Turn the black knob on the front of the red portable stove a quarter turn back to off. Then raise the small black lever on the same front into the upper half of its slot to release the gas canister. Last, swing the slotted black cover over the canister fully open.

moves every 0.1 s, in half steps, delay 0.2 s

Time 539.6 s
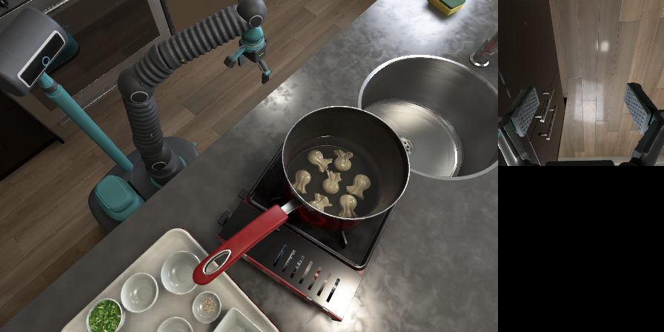C566 R499703424500600500430500571096e413680397

hold
R498490496501500497500
R495476487503500492496
R491450469503500483500
R486424451503502474486
R483408435502502468500
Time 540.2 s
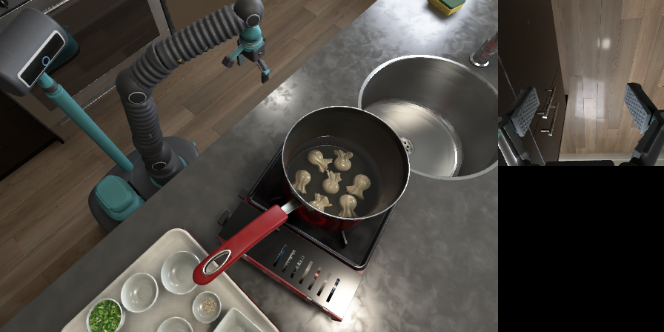C566 R498699422504600501430502571096e412680396

R479406423499504467484
R476412412497504468500
R474420403494504470479
R471430398490504471500
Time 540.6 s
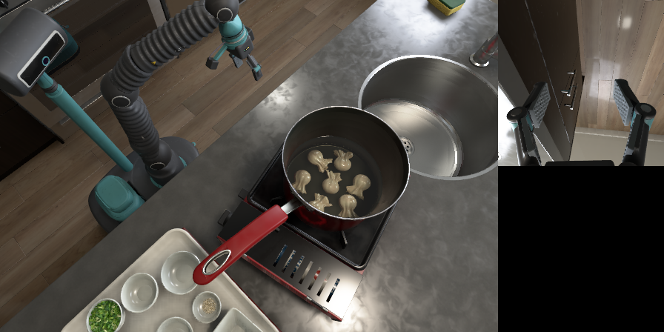C566 R495681408526597502433516573069e402679393

R468438393487504475478
R466448387482506478500
R466458383478506480485
R464470379475508481500
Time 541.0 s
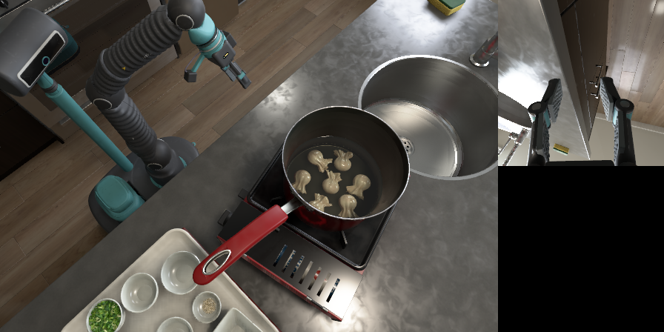C566 R488666386544590495440534573040e392678392

R465478377473508482500
R464486375468508485500
R464494375465510488500
R463502373461510489500
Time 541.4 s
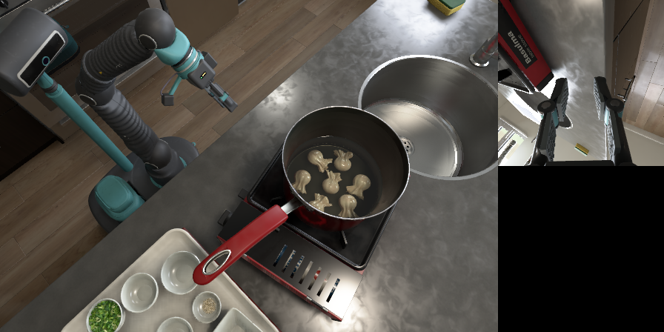C566 R482661365554582480448551569031e383679396

R463508373458510488500
R464512375453512490500
R466518380448512490500
R469520395448512490500
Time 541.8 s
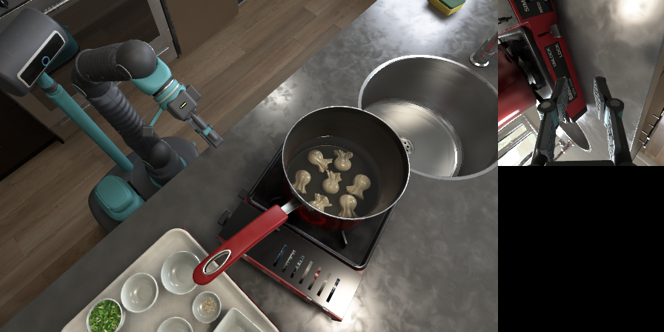C566 R473660335560566454459574553031e377681404

R475518414453512492500
R483514439464510496500
R490510462476506497500
R495508482486504498500
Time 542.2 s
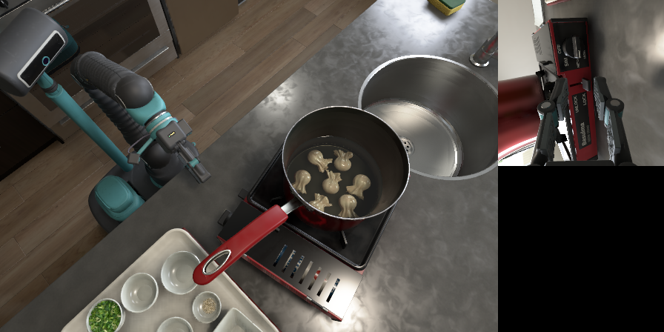C566 R467664315558543431467590528031e373684414

hold
R502502499
hold
hold
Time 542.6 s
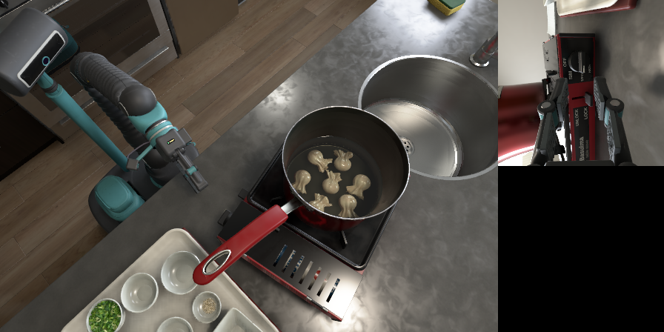C566 R466665312557536426469593521031e372685417

R511514486498500496500
R525526470495500491500
R536532455489500483500
R539530453485500479500
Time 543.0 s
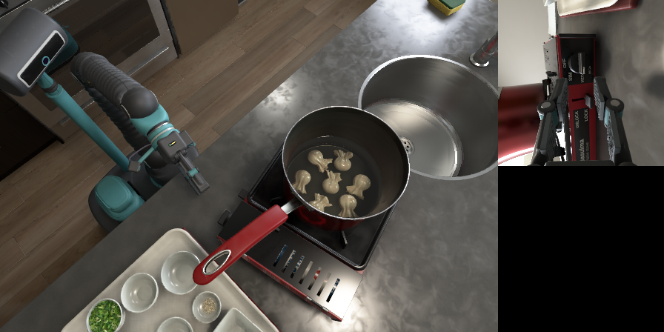C566 R468666310558534426470593520031e372684416

R535524458489500483500
R528514466493500490500
R519508475
R513506482499500498469
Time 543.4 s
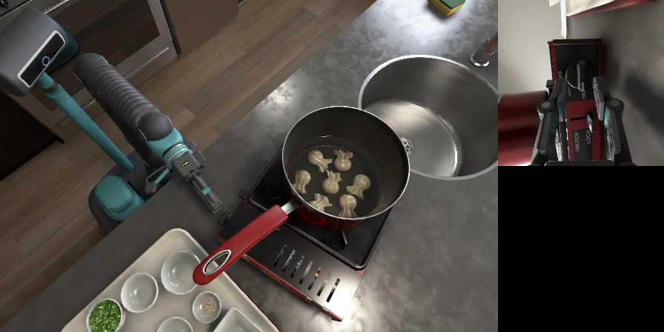C566 R475672302561522424481597513031e375683414

hold
hold
hold
hold
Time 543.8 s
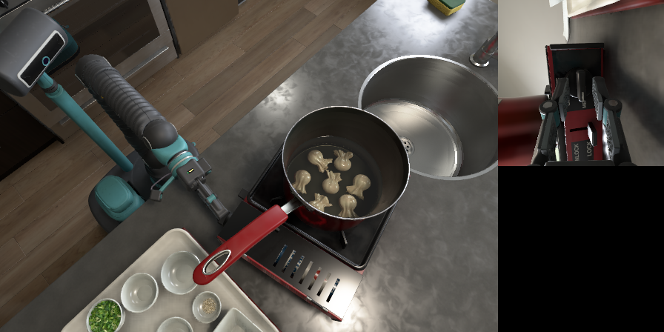C566 R478673298561520423483598512021e378682411

hold
R502496499500500500500
R502496499506504495500
R500496500516508487500
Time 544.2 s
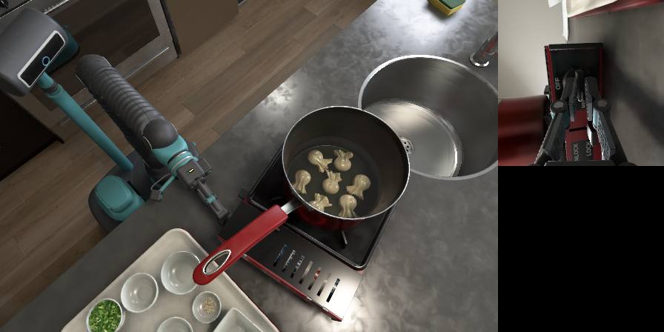C566 R478673298561520423483598512010e378682411

R500496500529514477500
R500496500540520469500
R500496500545522466500
R502496499547522465500
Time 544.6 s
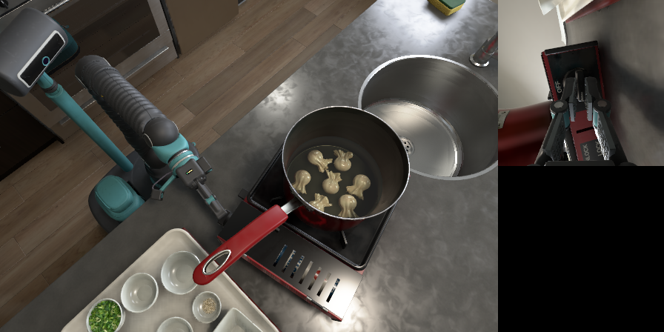C566 R478673298559524423496596527009e378682411

R502496499550520466500
R501496497553518467500
R501496497554518469500
R503496496553518471500
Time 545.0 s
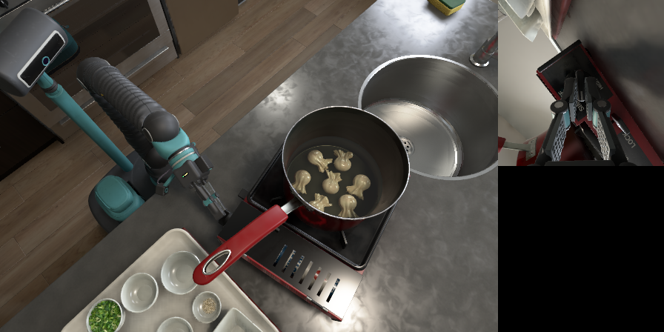C566 R477673298555537425523579556009e381681407

R503498496554516473500
R502498495554514470500
R502500495554512470500
R502500495552510474500
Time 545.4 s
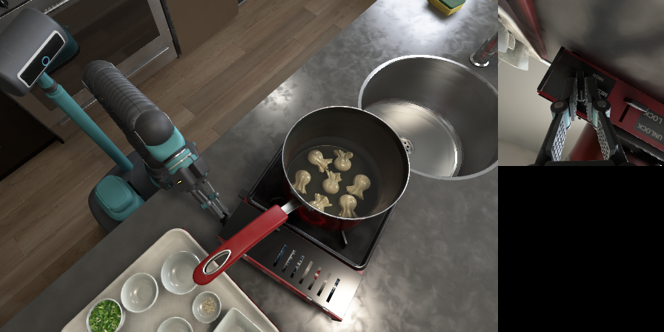C566 R477672298556552436544547577009e386680403

R503500496545508477500
R503502496538508481500
R504502498526506485500
R504502498517504489521
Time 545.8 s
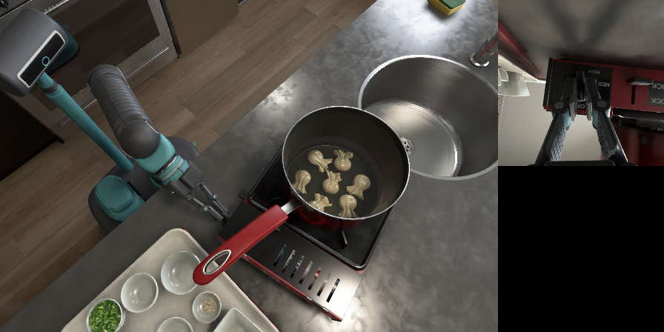C566 R477671297563561452554510584009e392679398

hold
R502500499
hold
hold
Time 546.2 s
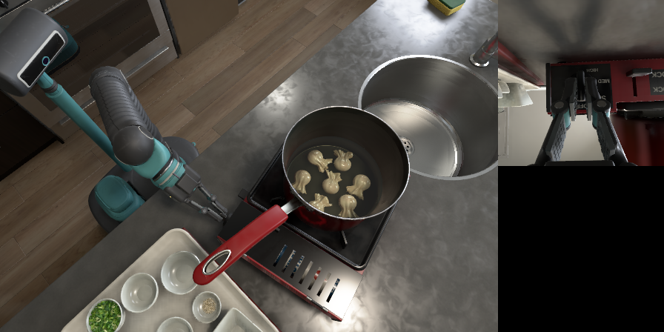C566 R477671297566561456556499583009e394679396

R501502502
hold
hold
hold
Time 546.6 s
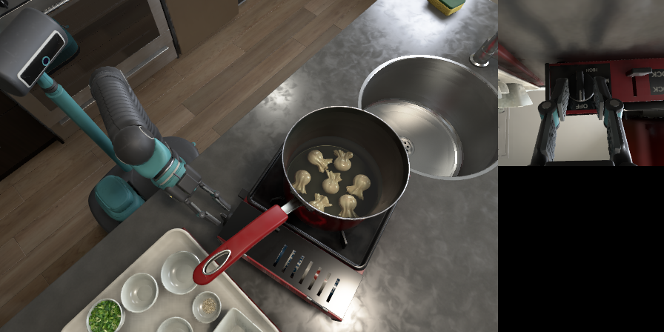C566 R477672297566561457556498583030e394679396

hold
R489490510501500502503
R480482523501500502513
R485476546501500502500
R498478564503500505514
R522488570504500507500
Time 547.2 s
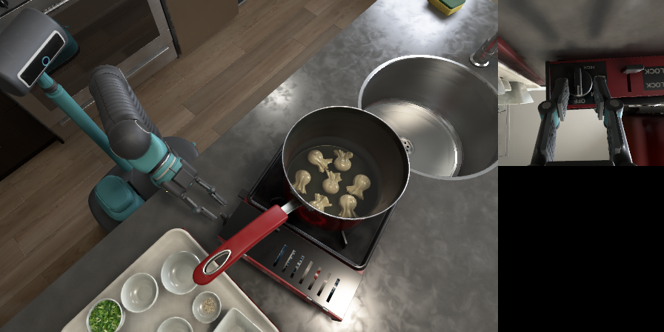C566 R475669300565562457556498583031e393679398

R540500562502500508500
R546510542501500506500
R538514521502498504500
R521512507
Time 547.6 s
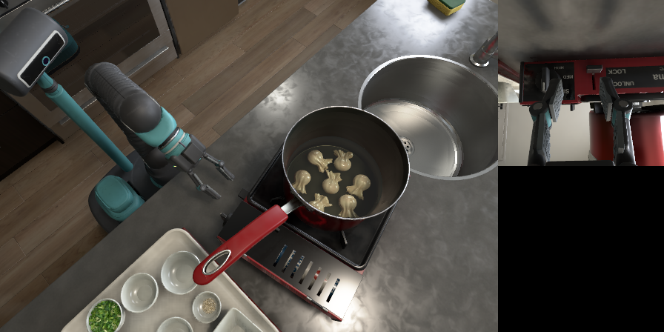C566 R480668314562566457556500583044e389679400

hold
R501498502500500500500
hold
R500500500
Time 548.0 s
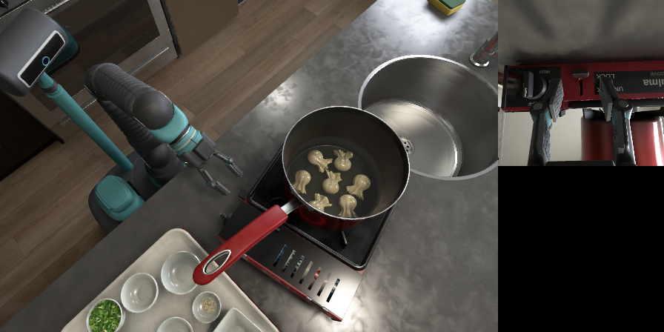C566 R484669315562567458556500583044e389679399

R504506496
R513518487
R521528483
R522528482
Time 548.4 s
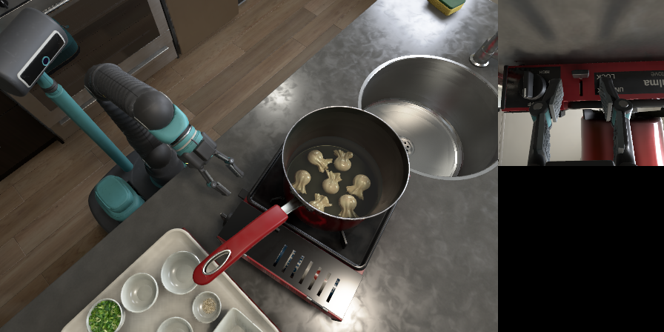C566 R484670315562567458556500583044e389679399

R520522486
R515516490
R507510496
hold
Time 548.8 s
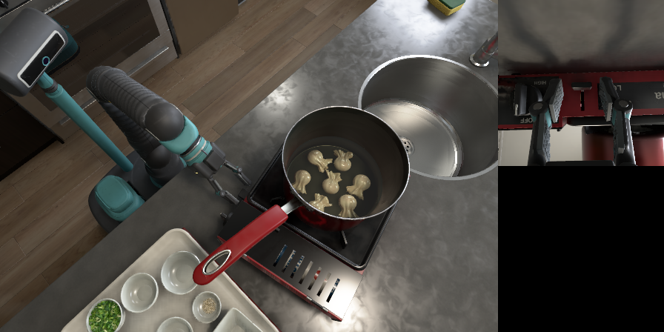C566 R489675311562567458556500583044e391679397

R499500498
hold
R500498500500500500460
R500498500500500500460
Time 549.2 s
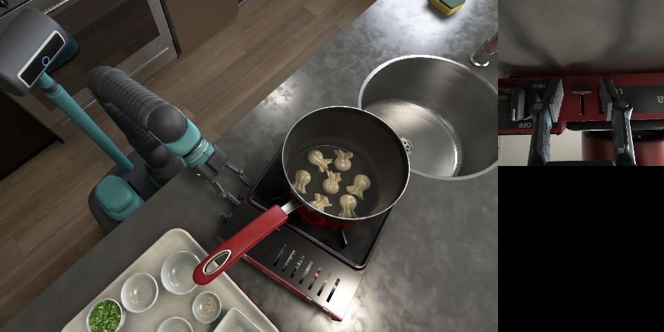C566 R489676311562567458556500583044e391679397

R500500500500500500460
hold
R500500500500500500465
hold
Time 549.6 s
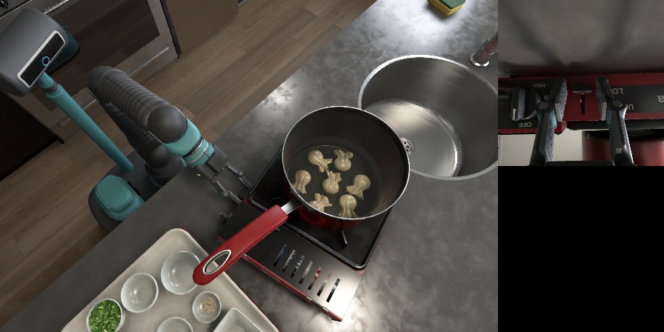C566 R489676311562567458556500583027e391679397

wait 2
R499496498
R499490498
R499482498
R499474498
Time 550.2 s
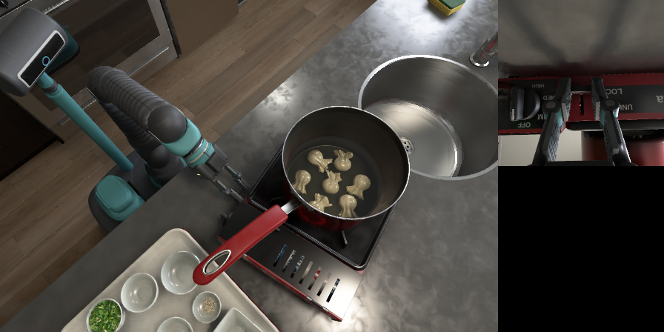C566 R489676311562567458556500583023e391679397

R499474498
R499478498
R499482498
R499488498
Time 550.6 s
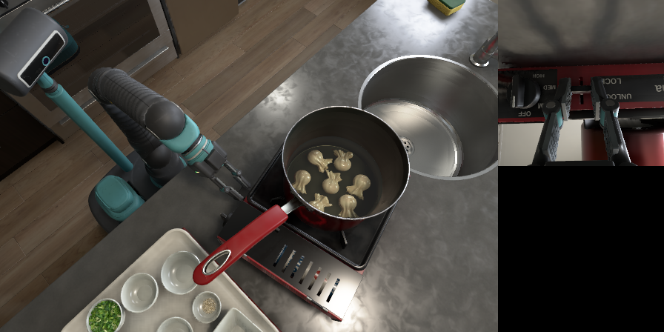C566 R489672311562567459556500583023e393678395

R499492498500500500521
R497496499
hold
hold
